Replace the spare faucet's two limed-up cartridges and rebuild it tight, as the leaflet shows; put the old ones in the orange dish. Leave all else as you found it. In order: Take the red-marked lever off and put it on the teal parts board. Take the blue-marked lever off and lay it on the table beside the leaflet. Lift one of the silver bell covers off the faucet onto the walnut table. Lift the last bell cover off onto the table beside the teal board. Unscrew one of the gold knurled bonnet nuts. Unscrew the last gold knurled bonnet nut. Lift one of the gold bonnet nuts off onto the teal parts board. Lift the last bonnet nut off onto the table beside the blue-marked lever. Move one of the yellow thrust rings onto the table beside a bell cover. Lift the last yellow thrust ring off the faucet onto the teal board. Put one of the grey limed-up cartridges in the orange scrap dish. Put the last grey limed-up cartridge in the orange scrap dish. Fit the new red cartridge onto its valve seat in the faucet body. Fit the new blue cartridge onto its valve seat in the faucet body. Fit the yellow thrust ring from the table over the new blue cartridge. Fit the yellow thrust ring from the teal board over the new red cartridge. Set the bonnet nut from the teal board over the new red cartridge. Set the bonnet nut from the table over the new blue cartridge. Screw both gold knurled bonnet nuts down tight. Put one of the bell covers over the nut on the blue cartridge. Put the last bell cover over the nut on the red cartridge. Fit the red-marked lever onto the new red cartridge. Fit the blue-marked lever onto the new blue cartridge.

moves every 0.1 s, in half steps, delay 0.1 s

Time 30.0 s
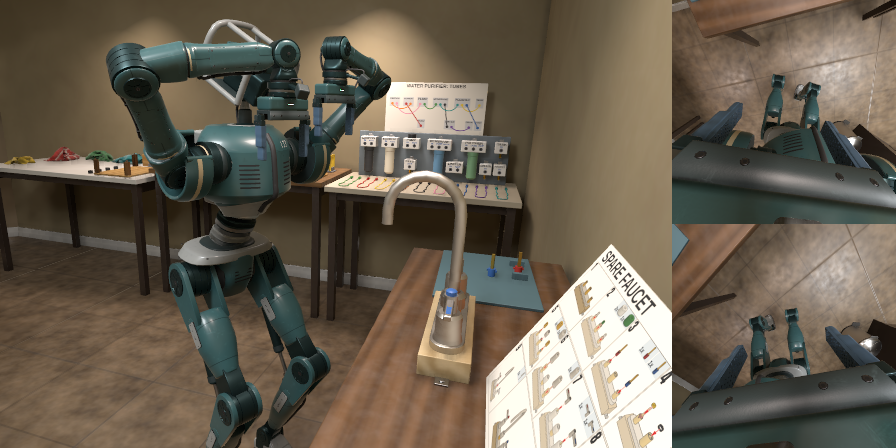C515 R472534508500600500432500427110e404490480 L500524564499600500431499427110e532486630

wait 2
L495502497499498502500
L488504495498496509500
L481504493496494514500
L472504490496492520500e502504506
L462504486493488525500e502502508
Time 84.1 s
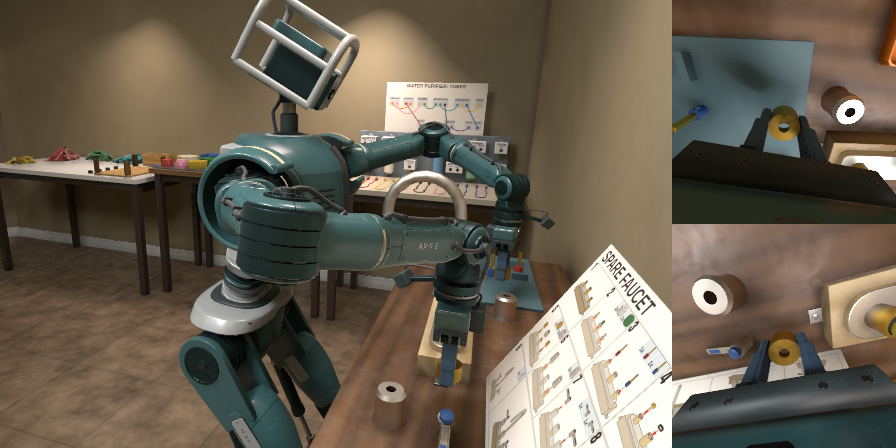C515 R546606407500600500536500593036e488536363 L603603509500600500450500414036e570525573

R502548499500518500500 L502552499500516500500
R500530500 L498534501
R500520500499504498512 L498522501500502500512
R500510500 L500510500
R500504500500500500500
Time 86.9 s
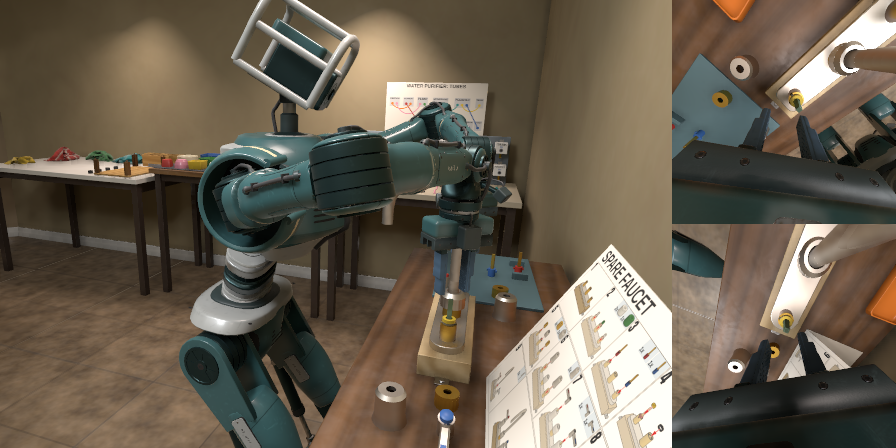C515 R553582435500600499597500525038e508521376 L570580486500600501403500477038e570512558

R503554503502530499500e509514502 L489556493498528501500
R500546500502524499500 L497552497498522501500
R500534500500514500500 L500542500500512500500
R500526500 L501528502
R500514500 L500514500500502500500
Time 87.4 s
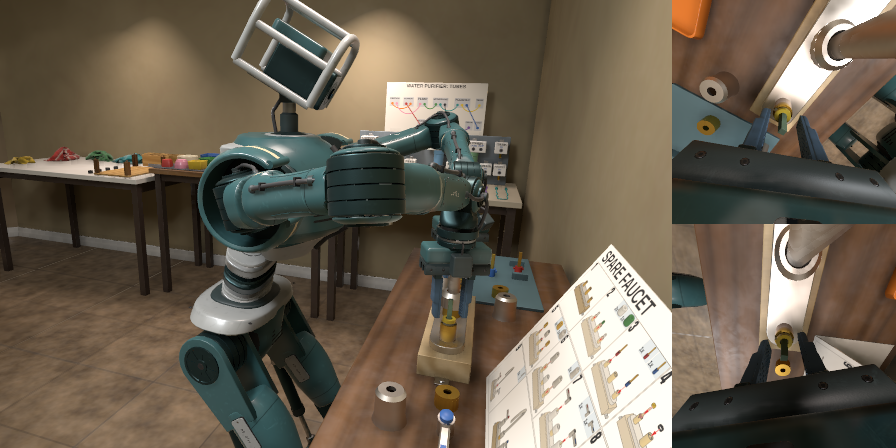C515 R553593436500600500600500504038e510524376 L568592484500600500400500496038e572518556

L500504500
R500500500
R499500498500500500462 L500498500500500500462
hold
R500500500 L500500500
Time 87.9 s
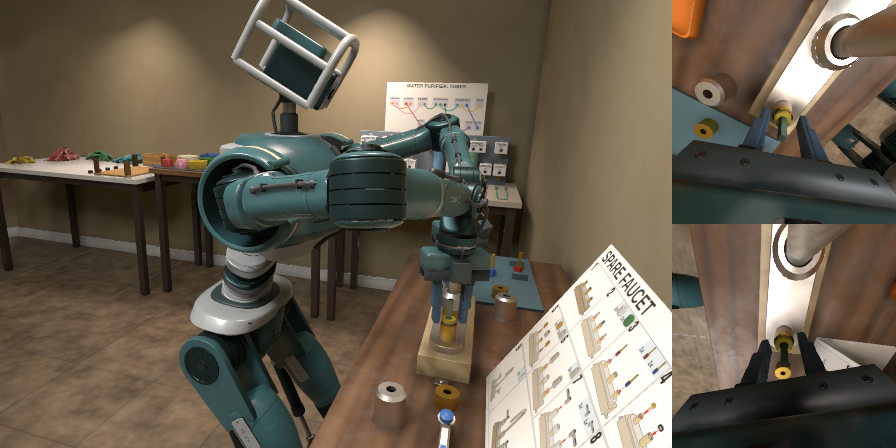C515 R553595436500600500600500504028e510525376 L568594484500600500400500497038e573519556

hold
hold
hold
hold
hold
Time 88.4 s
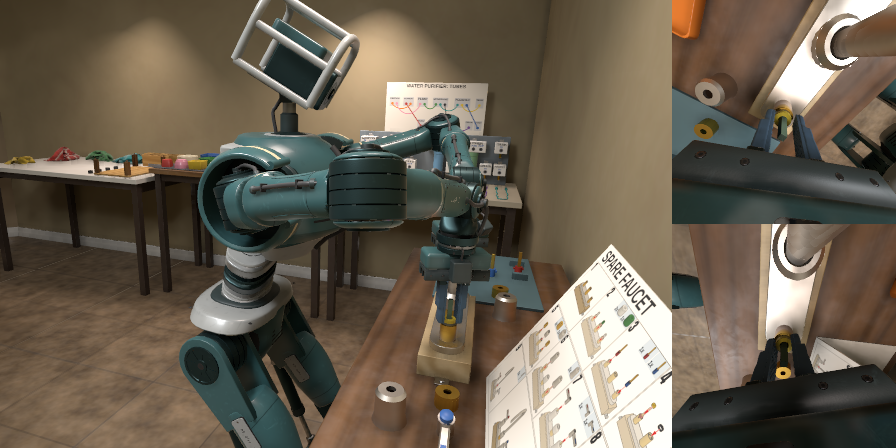C515 R553595436500600500600500504020e510525376 L568594484500600500400500496021e573519556

hold
hold
R500486500500502500500 L500486500500502500500
R500468500500506500500 L500468500500504500500
R500448500499510498500 L500446500500508500500
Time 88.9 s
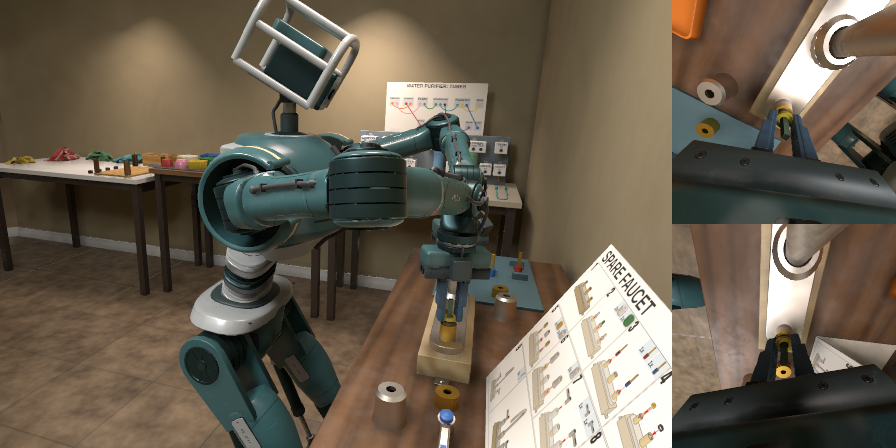C515 R553593436500600500600500503020e510525376 L568592484500600500400500498020e573519556

R498438499500512500500 L501438504500512500500e487470512
R484448488500512500500 L511446517500514500500
R469468472500514500500 L526468538500514500500
R449500455500514500500 L540500559500514500500
R437526443501514502500e424518454 L549526575500514500500
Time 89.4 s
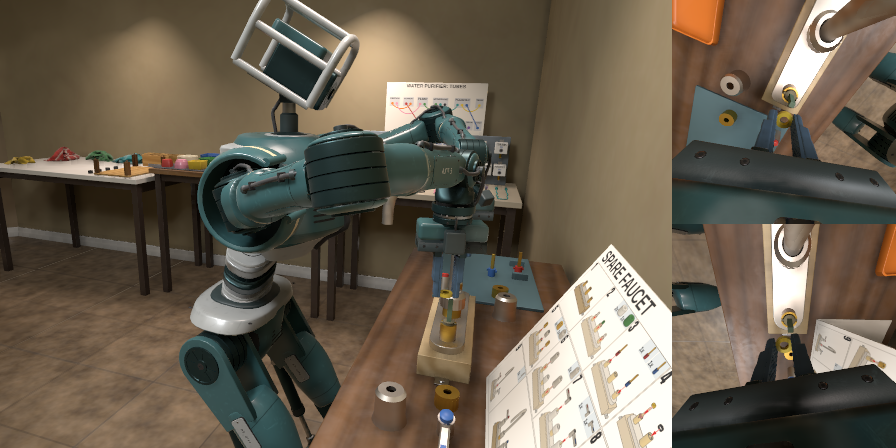C515 R549581432501600500600499491020e504520374 L571580490500600500400500509020e570514562

R432544441501514502500e417528454 L551540581502514499500
R435552444500514500500e420536461 L551544579502514499500
R447570453500514500500e435540471 L545558568502514499500
R462584463500514500500 L537576556502514499500
R479592479498514501500 L523588535501514498500e501536516
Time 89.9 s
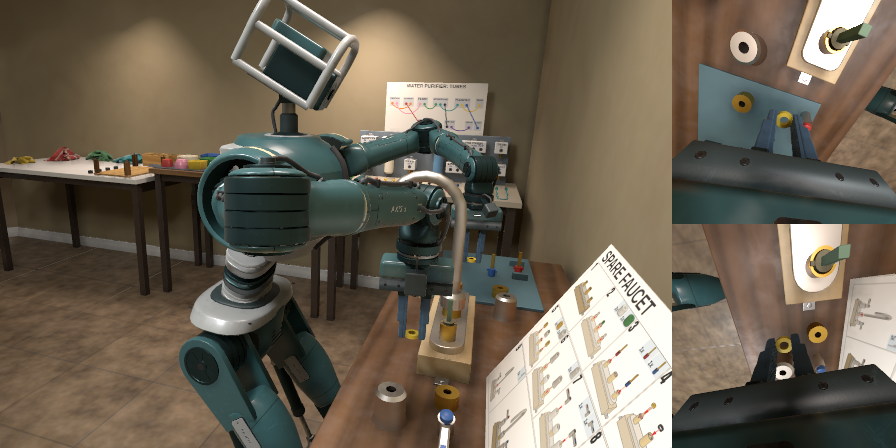C515 R533596418500600500598500478020e484528363 L584593509499600500402499522020e567523579

R491592492498512501500 L509592516499512498500e508534498
R499576498500510500500 L501578504500510500500
R501556498 L500558500500506500500
R499536498500502500500 L500536500
R500522500500502500514 L500522500499502498514
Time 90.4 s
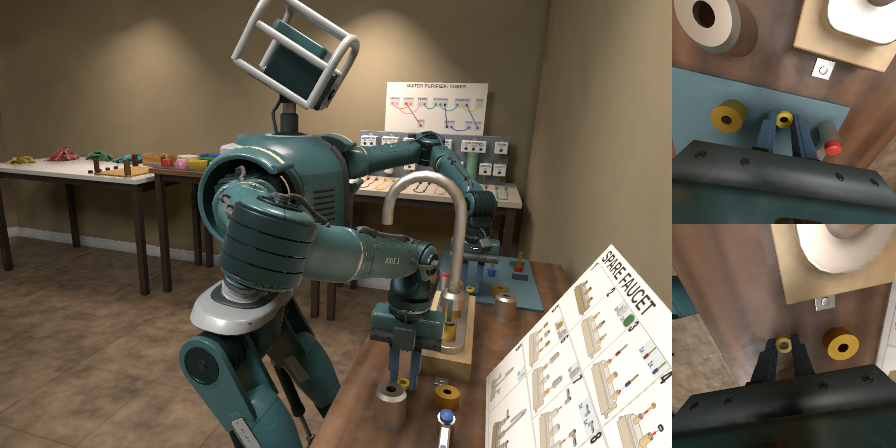C515 R531616416500600500595500470020e484538362 L586613512500600500405500530020e568533580

R500510500 L500510500
hold
hold
hold
hold
R510490497 L498490501
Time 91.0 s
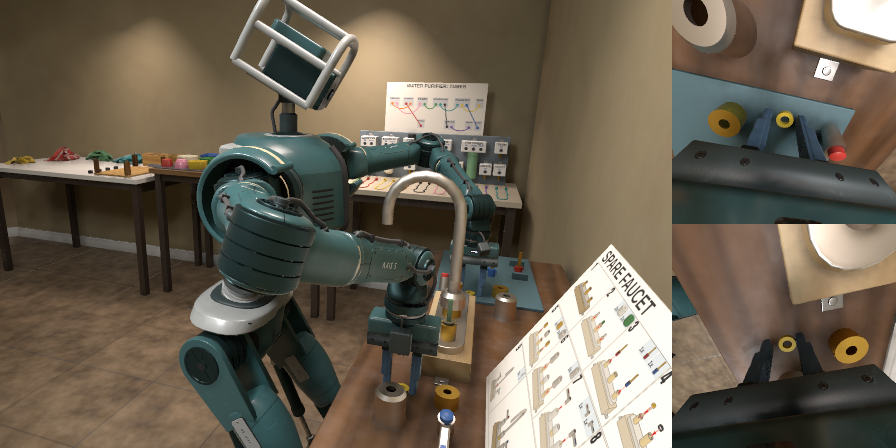C515 R530616416500600500595500470033e484538362 L586614512501600500405501531034e569533580

R510470497 L498468501
R505436503 L499432496
R504408507500500500496 L493408490500500500496e490458503
R515396516 L484400474e495450489
R527400527 L472404456e501452475
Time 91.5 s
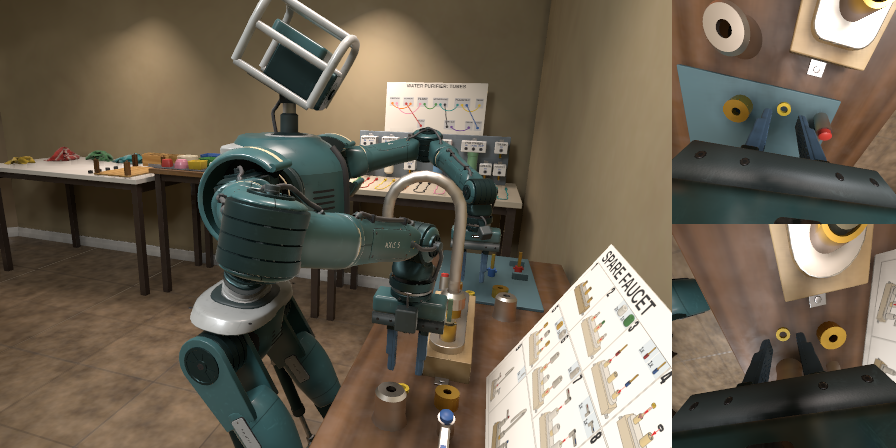C515 R532602417500600500595500469030e483531362 L585599511501600500405501531030e567525581

R538404537 L465412444e505456461
R546412543e553446532 L460422437e507454454
R559432551e569450542 L453440426499500502500e509460439
R568458559e579462549 L447462420e512468428
R563498557 L451498427e514486429
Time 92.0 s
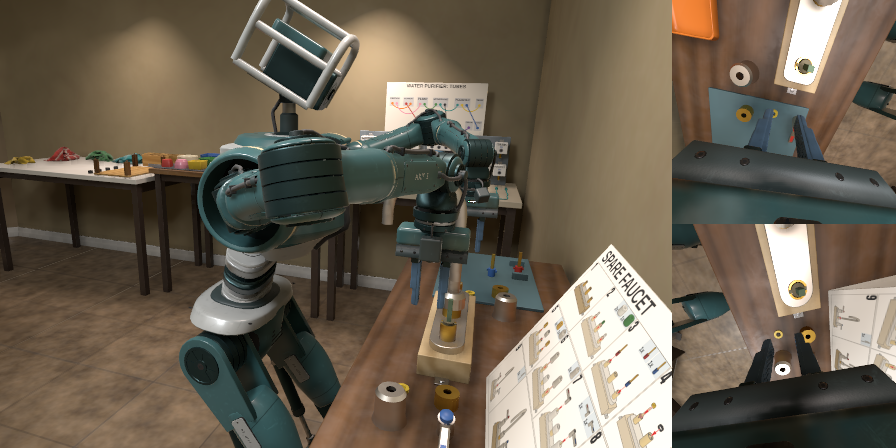C515 R544580428500600500595500469030e499519372 L574579494500600500405500531030e569514566

R551530545 L461528440e515502439
R530554524 L479554464e515518458
R512562507499502498500 L492562488e511524482
R502552499 L498552501
R500532500 L501534502
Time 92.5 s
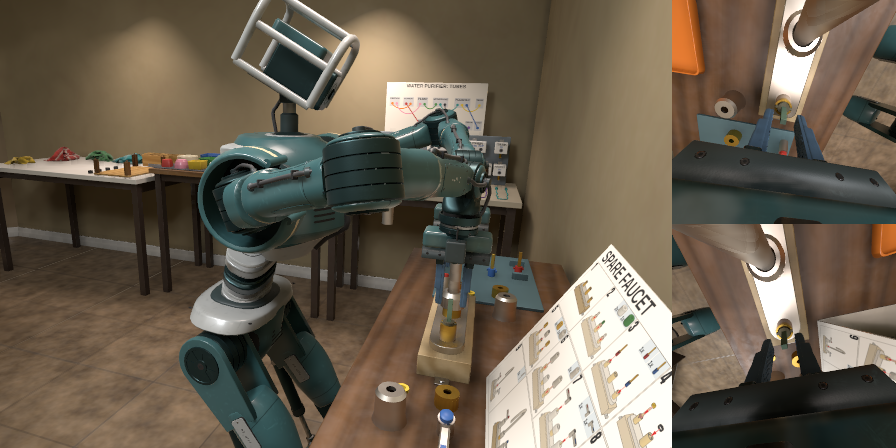C515 R553590436499600500595500469030e510523377 L568589484500600500405500531030e572518557

R498516501 L500516500
hold
L500500500
R500500500500500500470 L501500502500502500470
hold
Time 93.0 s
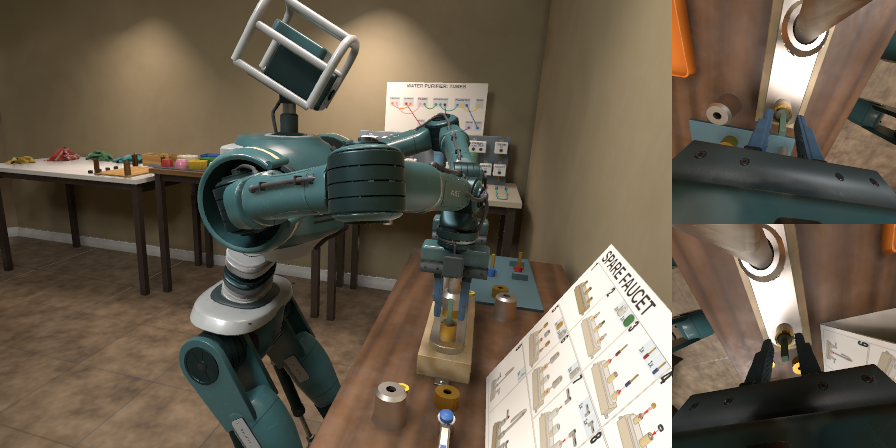C515 R553593436500600500595500469030e510524377 L568592484500600500405500531030e573519557

hold
hold
hold
hold
hold
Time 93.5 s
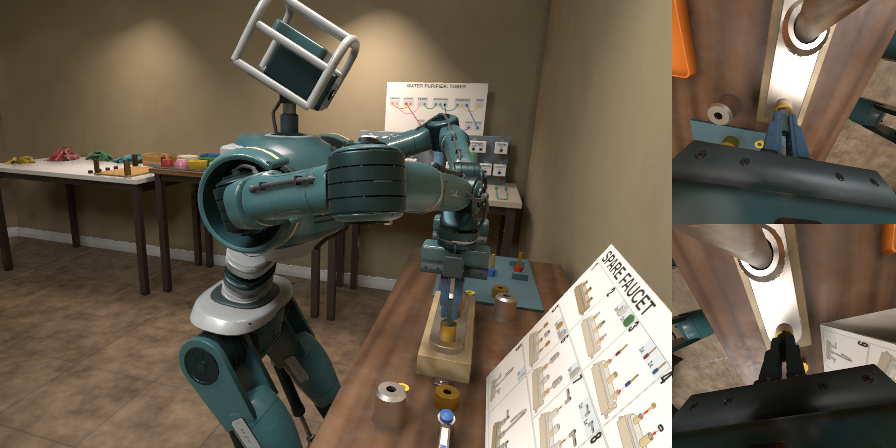C515 R553593436500600500595500469007e510524377 L568592484500600500405500532007e573519557

hold
L498482501
L501464498500498500500
L518452490500492500500
L542454479500486500500
L569474465500480500500e502494466
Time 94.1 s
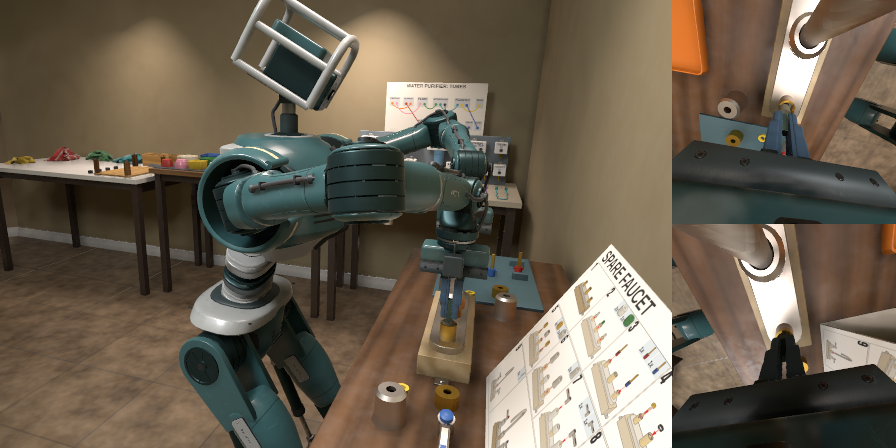C515 R553593436500600500595500469007e510523377 L572583482500600500404500527007e572516556

L587502457500474500500e508506450
L591516456500468500500e509516445
L584516460499466498500e507520448
L562512469499464498500e504514457
L542510479499462498500
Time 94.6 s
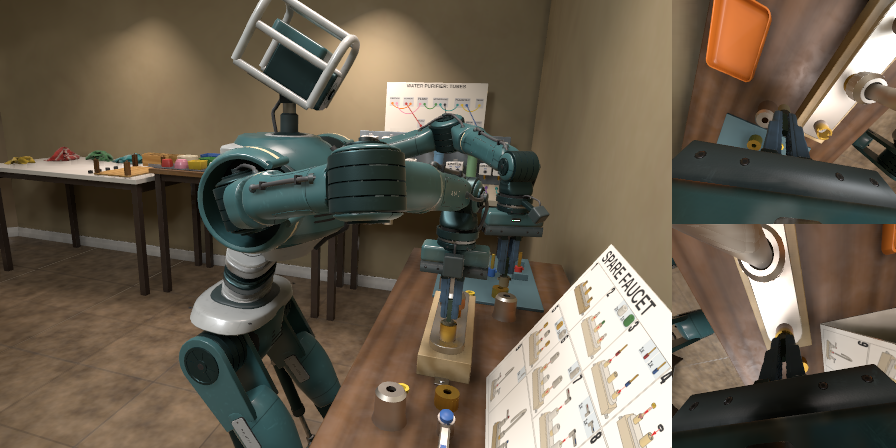C515 R553593436500600500595500469007e510523377 L593585472499600500400499499007e573519543

L535508483499462498500
L533506484499462498500
L531506485500462500500
L531506485500462500500
L533506484500462500500
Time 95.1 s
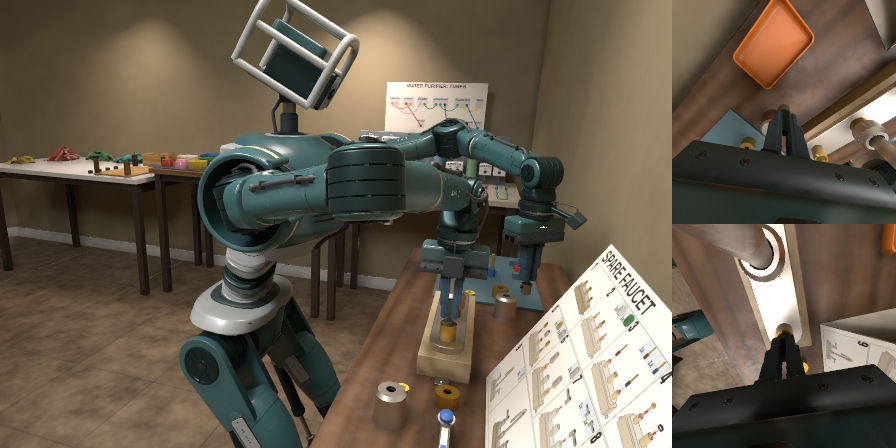C515 R553593436500600500595500469007e510523377 L600586468499600500405500468007e574521538

L533506484499462498500
L533506484499462498500e495506468
L531506485499462498500e494504466
L527504486498462501500
L524508489498462501500
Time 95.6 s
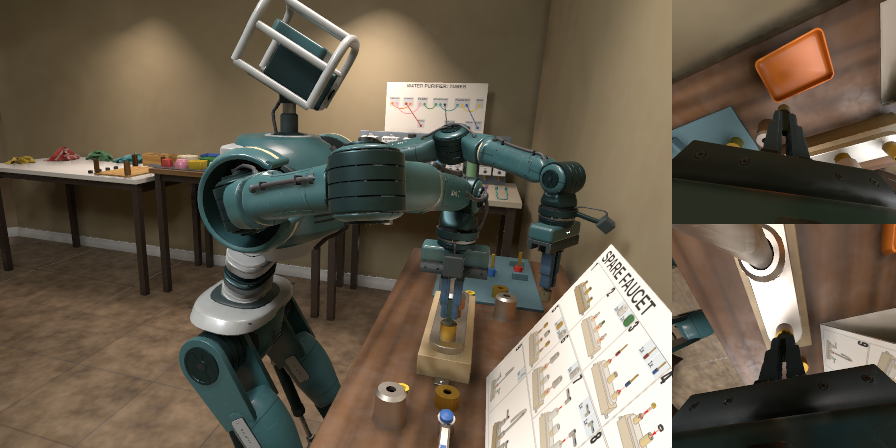C515 R553593436500600500595500469007e510523377 L610588463500600500425500434007e573524528

L524518489500464500500
L522526489500468500500
L514528492500476500500
L508526498499484498500
L502516499499490498500
